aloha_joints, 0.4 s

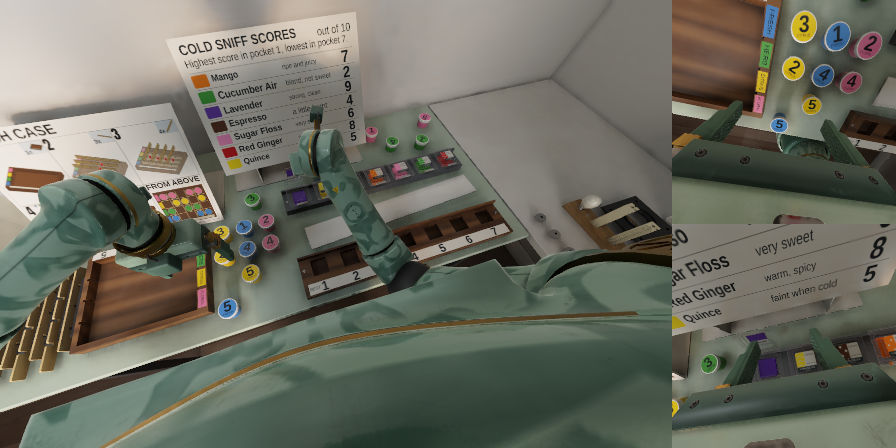R joints 23 -9 -23 107 130 106 165, 539 -83 130, 64 0 -77, 0 -100 0, 69. L joints 47 47 -52 133 117 -139 124, 342 201 142, 0 0 -100, 0 -100 0, 110. Torso joints 337. Base. Camera 128 -19 573, 44 -14 -89, -30 -95 0
[0.817, 0.820, -0.916, 2.323, 2.038, -2.423, 2.159, 1.00, 0.396, -0.154, -0.395, 1.868, 2.267, 1.844, 2.877, 0.63, 0.337, 0.000, 0.000, 0.000]

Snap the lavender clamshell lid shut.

[0.816, 0.821, -0.915, 2.324, 2.037, -2.422, 2.159, 1.00, 0.506, -0.202, -0.362, 1.649, 2.325, 1.709, 2.955, 0.63, 0.337, 0.000, 0.000, 0.000]
